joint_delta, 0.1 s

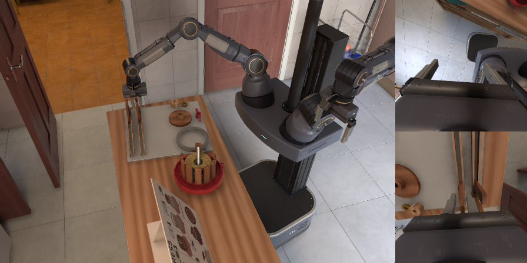R joints 25 51 5 60 -25 63 -81, 573 -435 110, 0 0 -100, 94 -35 0, 25. L joints -4 -33 -10 110 -25 100 -9, 180 359 405, 0 0 -100, 0 -100 0, 110. Torso joints 531. Base. Camera 1014 874 1233, -37 -62 -69, -85 52 0

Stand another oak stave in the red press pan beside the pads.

R500502500496500503499475 L500501500500500500500500 B500500500
